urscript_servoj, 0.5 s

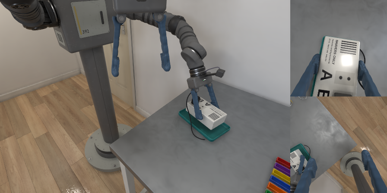R joints 107 17 -92 51 -128 128 19, 675 -165 352, 4 -4 -100, -50 -86 1, 110. L joints 75 25 -85 71 -143 71 21, 749 135 72, 50 -8 -86, -19 -98 -2, 87. Camera 934 -385 511, -60 54 -59, 68 74 -2
servoj([1.8706, 0.2925, -1.5986, 0.8892, -2.2372, 2.2395, 0.3273]) # right
rq_move(29) # right
servoj([1.3048, 0.4433, -1.4830, 1.2429, -2.4884, 1.2443, 0.3728]) # left
rq_move(75) # left

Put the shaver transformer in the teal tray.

servoj([1.8709, 0.2942, -1.5980, 0.8927, -2.2373, 2.2396, 0.3290]) # right
servoj([1.2649, 0.4359, -1.4811, 1.2238, -2.5090, 1.1981, 0.3946]) # left
rq_move(95) # left
